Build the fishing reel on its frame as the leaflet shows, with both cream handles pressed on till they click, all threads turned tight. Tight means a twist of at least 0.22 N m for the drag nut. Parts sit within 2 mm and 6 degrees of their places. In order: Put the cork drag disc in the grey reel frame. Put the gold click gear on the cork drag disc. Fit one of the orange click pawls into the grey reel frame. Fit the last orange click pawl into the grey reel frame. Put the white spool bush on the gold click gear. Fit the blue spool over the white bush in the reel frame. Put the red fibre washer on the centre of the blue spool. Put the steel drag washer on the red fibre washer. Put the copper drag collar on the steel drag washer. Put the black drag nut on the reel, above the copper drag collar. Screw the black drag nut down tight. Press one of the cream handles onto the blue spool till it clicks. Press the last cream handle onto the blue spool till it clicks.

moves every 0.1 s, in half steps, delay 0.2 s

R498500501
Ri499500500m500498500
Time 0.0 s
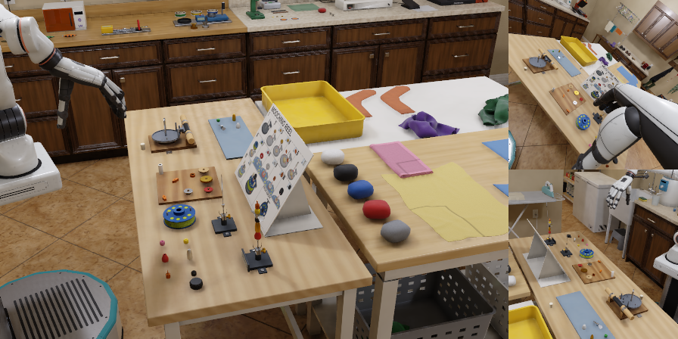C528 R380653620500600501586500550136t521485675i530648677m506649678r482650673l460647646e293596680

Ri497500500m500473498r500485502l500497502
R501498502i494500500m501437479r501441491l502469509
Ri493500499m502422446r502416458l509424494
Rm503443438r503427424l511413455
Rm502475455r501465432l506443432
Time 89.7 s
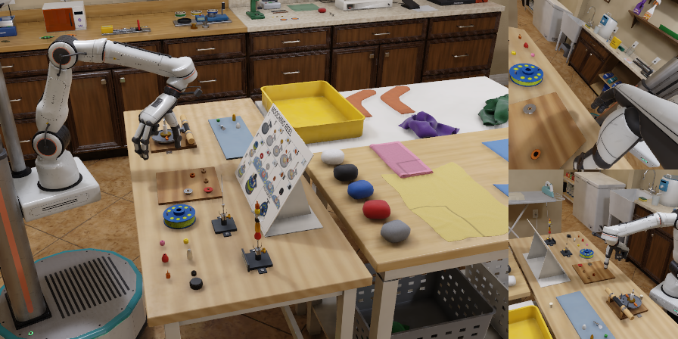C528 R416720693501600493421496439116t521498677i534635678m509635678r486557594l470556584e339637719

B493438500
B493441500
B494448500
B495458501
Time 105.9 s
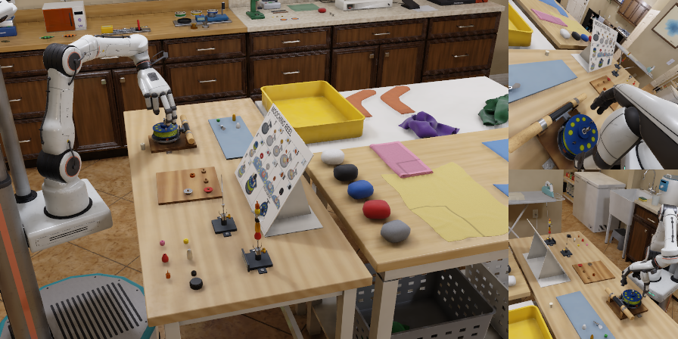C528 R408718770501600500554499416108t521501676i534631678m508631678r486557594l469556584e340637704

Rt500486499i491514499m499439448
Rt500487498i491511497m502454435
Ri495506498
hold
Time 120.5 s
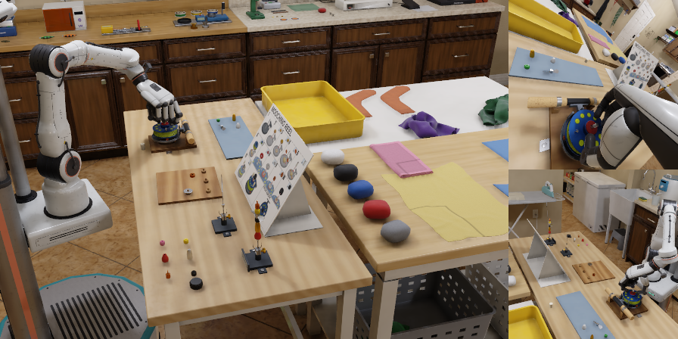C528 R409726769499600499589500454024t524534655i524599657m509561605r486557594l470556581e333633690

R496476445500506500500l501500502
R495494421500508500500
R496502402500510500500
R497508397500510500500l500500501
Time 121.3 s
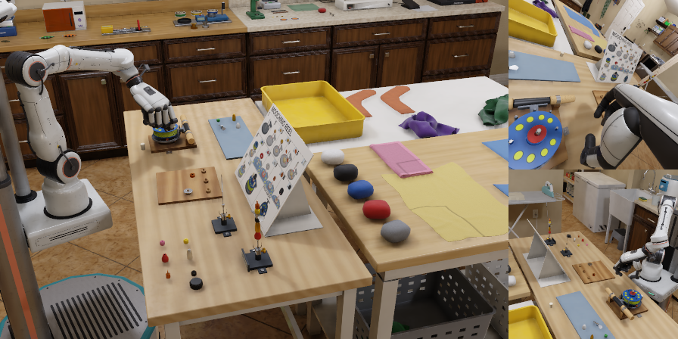C528 R408722736500600501583501444024t524534655i524599657m509562605r486557594l470556585e320634668

R519512395497510500500
R523514395497510500500
R529514395497512500500
R535512401496512498500
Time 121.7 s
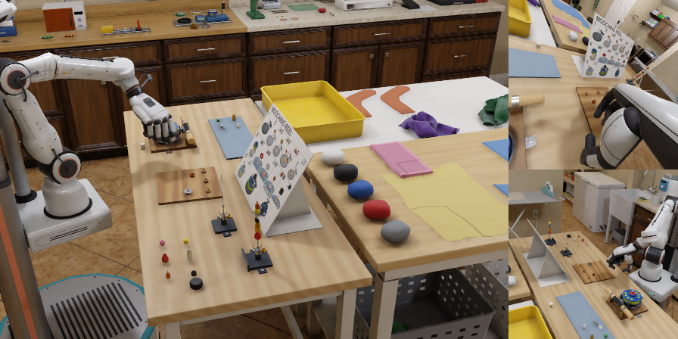C528 R412725713499600501579502439024t524534655i524599657m509562605r486557594l470556585e308637662

R539512403496510498500
R545512403496510498500
R550512407496510498500
R555512410496510498500
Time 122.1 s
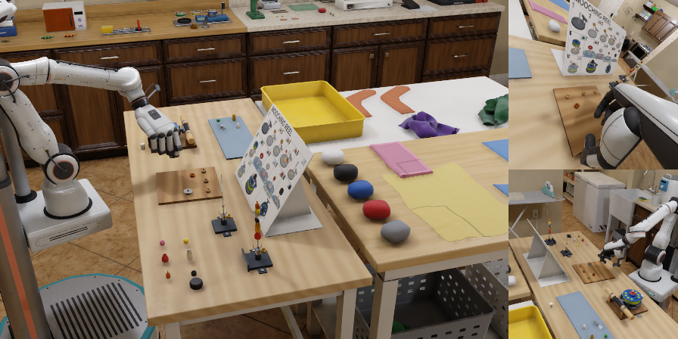C528 R420728692499600501574502433024t524534655i524599657m509562605r486557594l470556585e302638668

R559514410496510498500
R559516412498510497500
R555518420498510497500
R544522436496510498500
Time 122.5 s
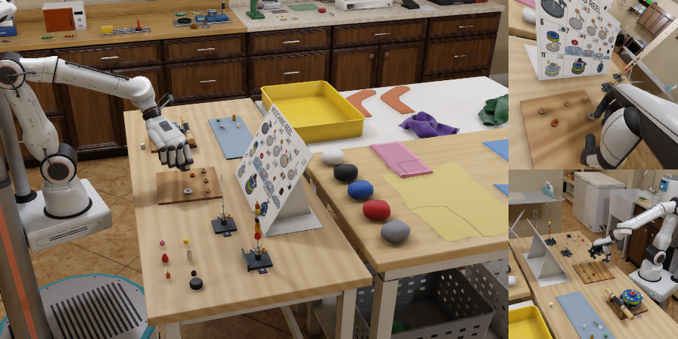C528 R432731674498600501570502428024t524534655i524599657m509562605r486557594l470556585e309635677

R530526457
R516528478498504497500
R506524491498504497500
R503520498
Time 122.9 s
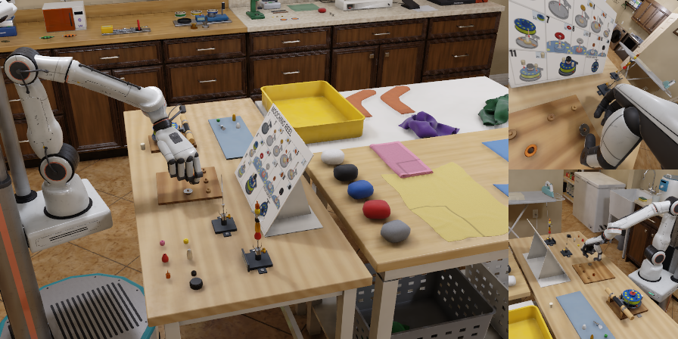C528 R438736664498600501566502425024t524535655i524599657m509562605r486557594l470556585e318633680

R502514499
hold
hold
hold
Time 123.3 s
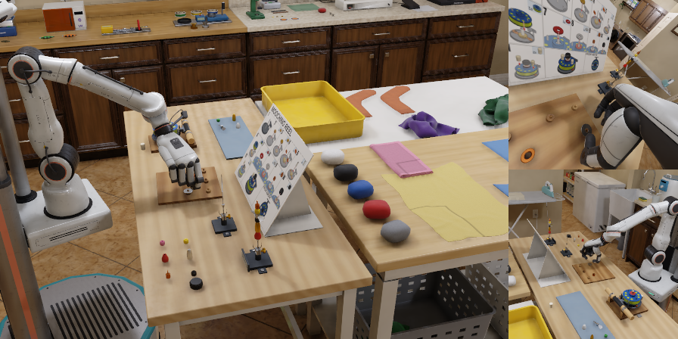C528 R439739663499600500565501424024t524535655i524599657m509562605r486557594l470556585e320633680

R500500500
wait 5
R498500501
hold
hold
hold
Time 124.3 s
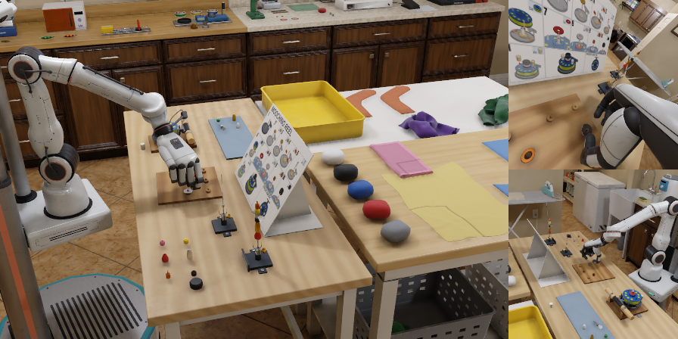C528 R439740664499600500565500424024t524535655i524599657m509562605r486557594l470556585e320633680

R498514501
R497526502
R498528501500502500500
R500522500
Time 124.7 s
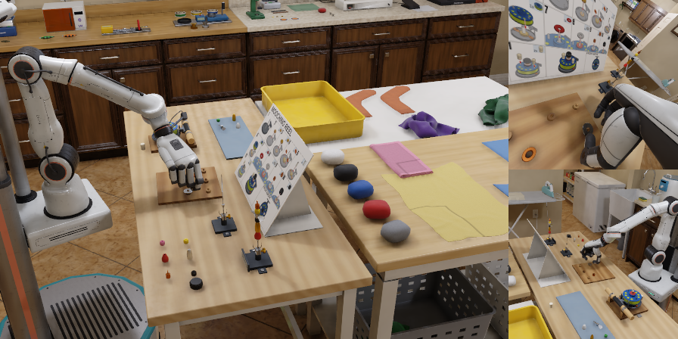C528 R438742664499600500565500424024t524535655i524599657m509562605r486557594l470556585e321633680

R500514500
R500510500
hold
hold
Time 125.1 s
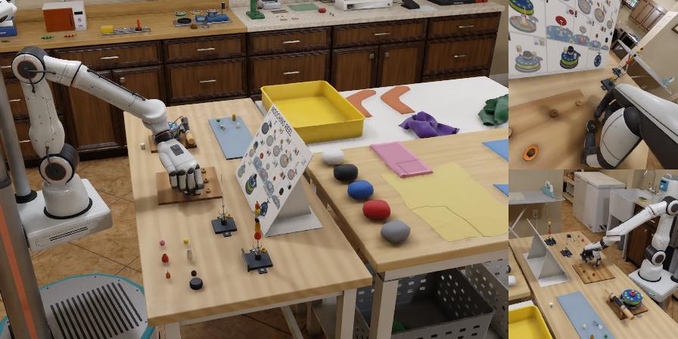C528 R439746664499600500565500424024t524535655i524599657m509562605r486557594l470556585e323633680

hold
Rt501506500i501495500
hold
Ri501495500
Ri500495500
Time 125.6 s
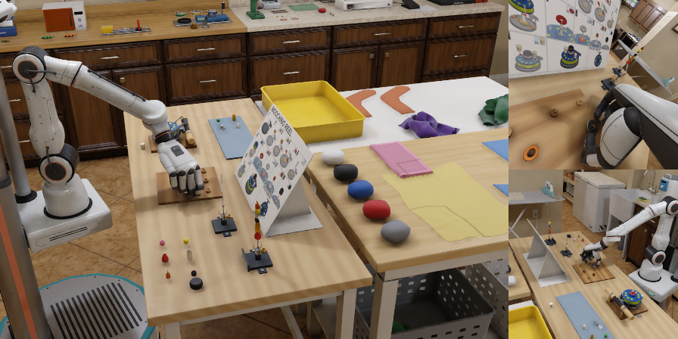C528 R439746664499600500565500424019t524539655i524595657m509562605r486557594l470556585e323633680

Rt500501500i500495500
Rt500501500i501495500
Rt500502500i501495500
Rt500503500i501495500
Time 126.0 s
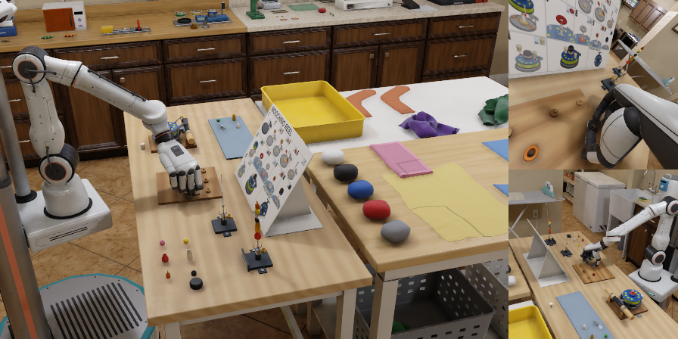C528 R439746664499600500565500424013t525541655i525590657m509562605r486557594l470556585e323633680

Rt500504500i500495500
Rt500501499i500498499l501500499
Rt500503498i500497498m500500496r500500496l501500496
Rm500499495
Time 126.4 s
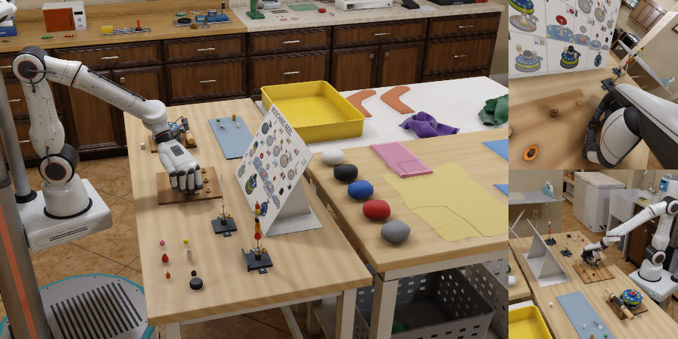C528 R439746664499600500565500424011t524542655i525587657m509562605r486557594l470556585e323633680

Rt500504499i500496499r500500496l501500496
Rm500500495r500500496l501501496
Rm500500495r500500496
Rr500501496l500501497
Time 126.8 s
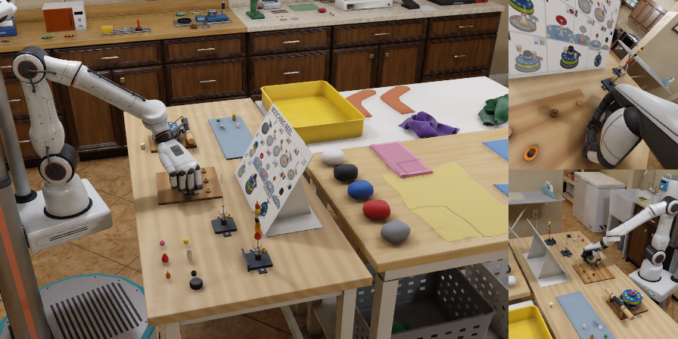C528 R439746664499600500565500424009t524543654i525586657m509561600r486557589l470556580e323633680

Ri501496498m500500496r500501496l500501497
R497498500
R497488500m500501497r499501497l500501498
R498472501
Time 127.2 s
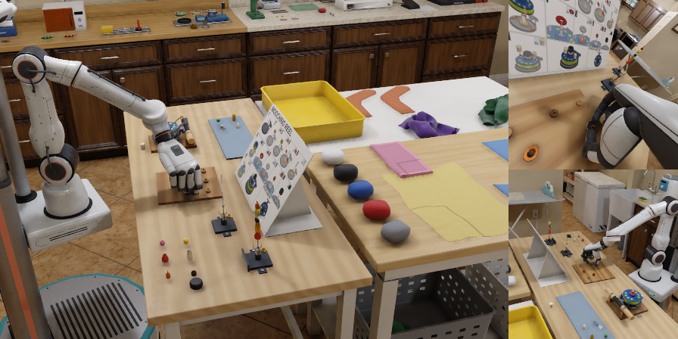C528 R439746664499600500565500424009t524543655i525586657m509561594r486557584l470558576e323633680

R501452502500498500500m500502498r499502498l500501499
R498442511500494500500
R493444528500492500500
R487454552500490500500
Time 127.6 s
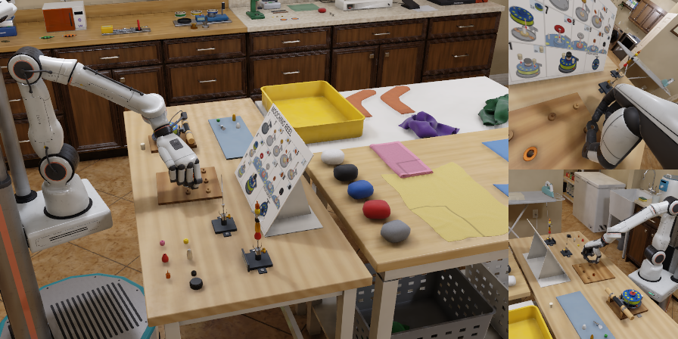C528 R438737665499600500566500425010t524543655i525586656m509563592r486559582l469559574e318633679

R480466576500488500500
R473474591501486502500
R471478597501486502500
R472478602501486502500
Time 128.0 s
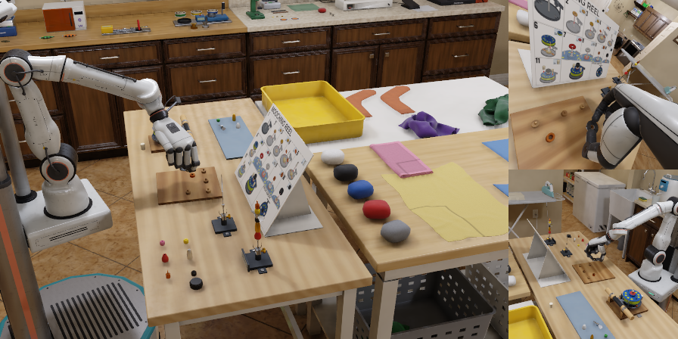C528 R434729679500600499572499431010t524543655i525586656m509564592r485559582l469559574e311634676

R473480601502486503500
R472480602502484503500
R471480600504484502500
R472480602504484502500
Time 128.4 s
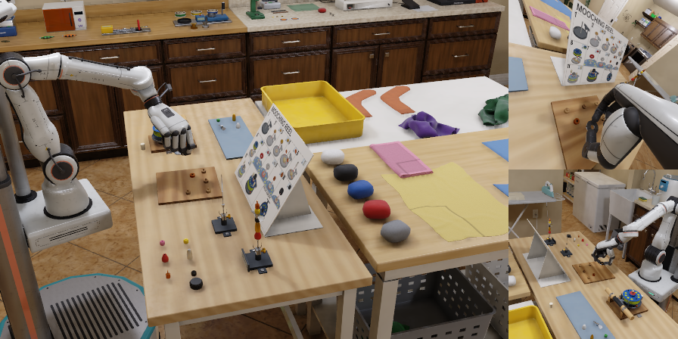C528 R428724701500600498579499438010t524543655i525586656m509564592r485559582l469559574e311635671

R472482602502486503500
R472480602502486503500
R472480599504484502500
R474480598504484502500
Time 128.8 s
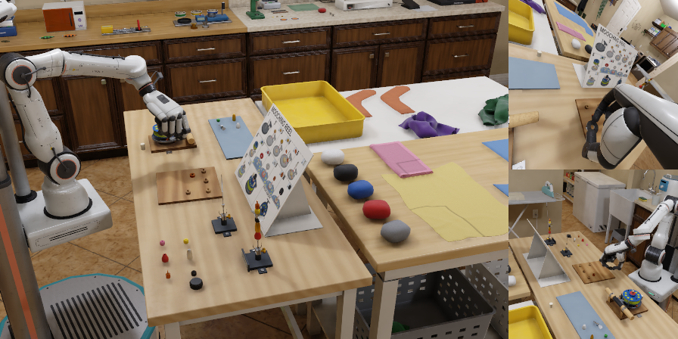C528 R422720723500600498585499447010t524543655i525586656m509564592r485559582l469559574e316634669

R473480601502486503500
R473480603502486503500
R473480601501484502500
R472482599503484500500
